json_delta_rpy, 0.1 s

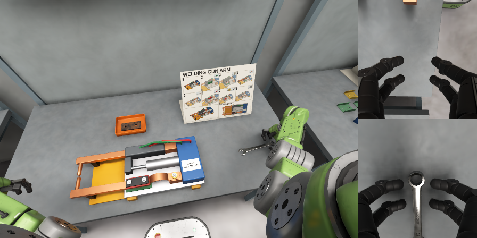R 450 -562 -1, 0 1 -100, -99 -12 0, 39, tips 18 -27 131, 18 27 131, -18 27 130, -18 -27 131. L 303 531 166, 0 0 -100, -100 -1 0, 45, tips 19 31 146, 18 -31 146, -18 -31 147, -18 31 146. Base. Head -9 54. Camera 104 -11 826, 57 -9 -81, -15 -99 0

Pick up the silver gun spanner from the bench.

{"right": {"position": {"x": 0.3, "y": 0.0, "z": -4.3}}}
